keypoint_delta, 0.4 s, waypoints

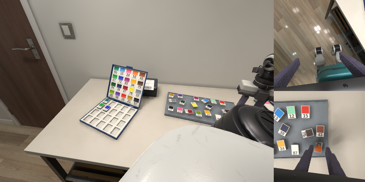R 490 423 406, 0 100 0, 89 0 -45, 39. L -236 161 -45, 0 100 0, 57 0 82, 128. Base. Head -55 35. Camera 479, 0 57 82, 100 0 0

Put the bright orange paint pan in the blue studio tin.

R496525501501501501501501500 L500500500 E500500
